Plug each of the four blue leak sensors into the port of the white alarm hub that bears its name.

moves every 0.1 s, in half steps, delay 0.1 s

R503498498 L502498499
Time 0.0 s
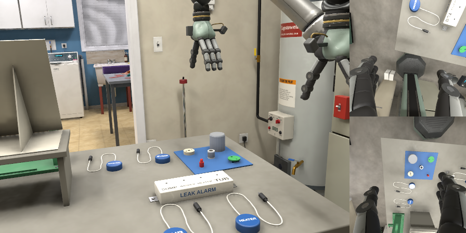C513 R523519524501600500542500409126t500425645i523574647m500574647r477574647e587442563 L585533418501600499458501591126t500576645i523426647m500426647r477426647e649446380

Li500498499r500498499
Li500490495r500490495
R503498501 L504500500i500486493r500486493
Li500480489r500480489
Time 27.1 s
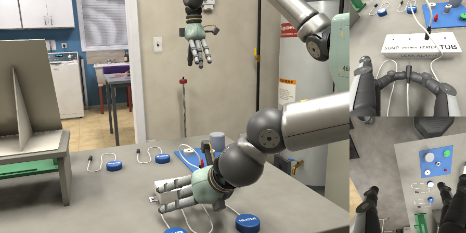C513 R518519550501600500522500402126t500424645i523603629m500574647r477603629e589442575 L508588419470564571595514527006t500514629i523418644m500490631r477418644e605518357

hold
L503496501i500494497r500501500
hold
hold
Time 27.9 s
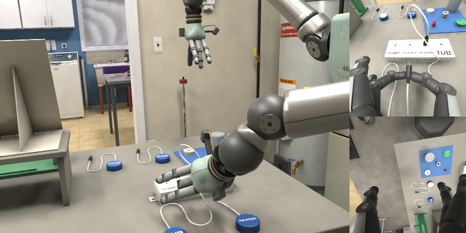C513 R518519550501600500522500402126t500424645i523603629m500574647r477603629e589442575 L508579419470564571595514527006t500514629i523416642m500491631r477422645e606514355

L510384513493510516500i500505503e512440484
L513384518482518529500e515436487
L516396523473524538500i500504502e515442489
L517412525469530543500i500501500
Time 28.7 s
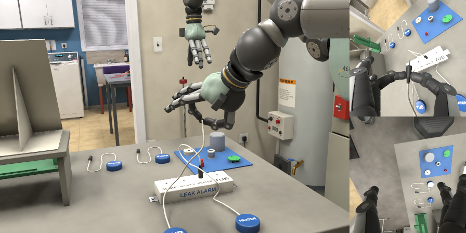C513 R518519550501600500522500402126t500424645i523603629m500574647r477603629e589442575 L514542429458570558574563477006t500514629i523422645m500491631r477423645e612492351

L520474532457538542500t500488492m500519486e501462506
L518484531456538541500t500487491m500521484e495464512
L519492533455538539500t500488492m500519486e492468514
L519502533453540538500
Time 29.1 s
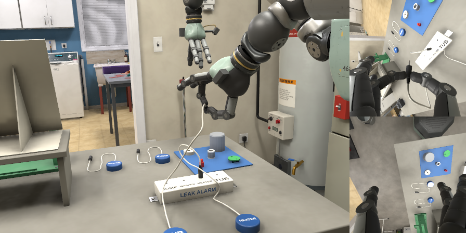C513 R519519550501600500522500402126t500424645i523603629m500574647r477603629e589442575 L517538434452573549545568443006t500514629i523422645m500491631r477423645e612486352

L518510531452540537500
L519520530451540535500t500487491m500521484
L520532532450538530500t500484489m500524480
L519544530450538529500t500487491i500501500m500521484
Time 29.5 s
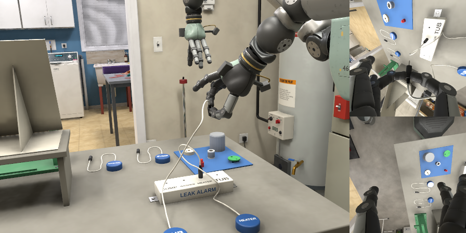C513 R519519551501600500522500402126t500424645i523603629m500574647r477603629e589442575 L521543442444575536502544410006t500514629i523422645m500491631r477423645e608480357

L517556530450538526500t500488492m500519486e465492536
L517572530453536522500e462500538
L514590524461528517500i500499500e458520535
L512600516473520513500e462538526
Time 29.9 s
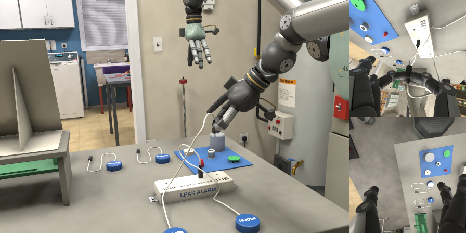C513 R518519551501600500522500402126t500424645i523603629m500574647r477603629e589442575 L524559448439575525472510404006t500514629i523423645m500491631r477423645e600481365

L509594511485512506500e469548518
L506578506e480544509
L505552502
L504532500
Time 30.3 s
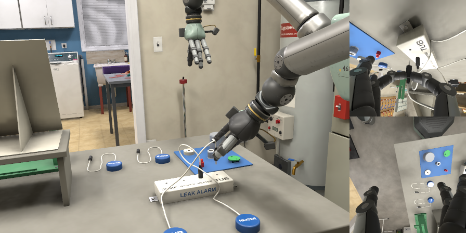C513 R518519551501600500522500402126t500424645i523603629m500574647r477603629e589442575 L525576450438575524467503406006t500514629i523422645m500491631r477423645e595489367

L503514498
hold
hold
hold
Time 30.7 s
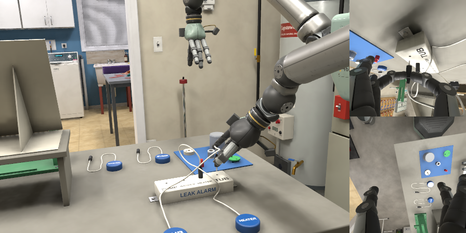C513 R518519551501600500522500402126t500424645i523603629m500574647r477603629e589442575 L525578449438575524467503406006t500514629i523422645m500491631r477423645e595491367

hold
hold
hold
hold
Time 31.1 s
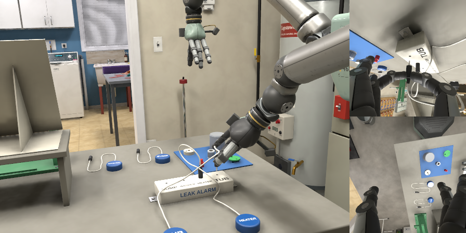C513 R518519551501600500522500402126t500424645i523603629m500574647r477603629e589442575 L525578449438575524467503406006t500514629i523422645m500491631r477423645e595491367

hold
hold
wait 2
L502504499499500503500
L502510499
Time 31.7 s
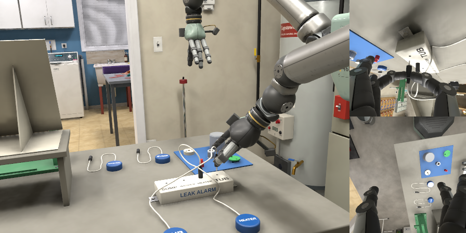C513 R518519551501600500522500402126t500424645i523603629m500574647r477603629e589442575 L525578449438575524467503406006t500514629i523422645m500491631r477423645e595491367

L503514501
L503514501
L502512499
L502506499501500502500
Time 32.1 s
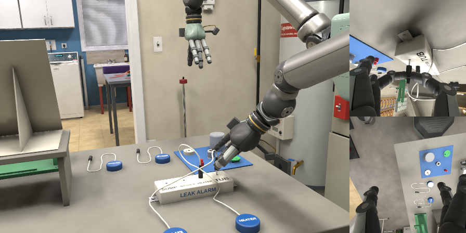C513 R518519551501600500522500402126t500424645i523603629m500574647r477603629e589442575 L525582450438574524467502406006t500514629i523422645m500491631r477423645e595494367

L502502499
hold
hold
L502504499
